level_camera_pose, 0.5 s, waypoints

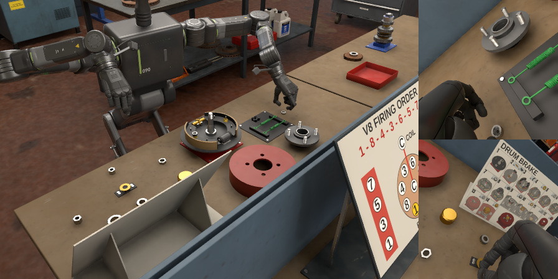R -280 598 1006, 0 100 0, 54 0 -84, 0, tips 15 39 124, 17 51 125, 6 44 68, -10 41 61, -21 40 55. L 292 792 1326, 1 100 -2, -65 2 76, 17, tips 17 -24 106, 17 -69 108, 6 -44 74, -10 -40 66, -21 -39 59. Base. Camera 1639, -1 58 81, 100 3 0
R430649501500600500554500416000t500500500i500500500m500500500r500500500l500500500 L573698582501600498435502576017t500500500i500500500m500500500r500500500l500500500 B500500500

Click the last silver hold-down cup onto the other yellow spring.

R430650501500600500553500415000t501504499i500496499r500500501 L574700582502600497434503575016t500499500m501500500 B499500500
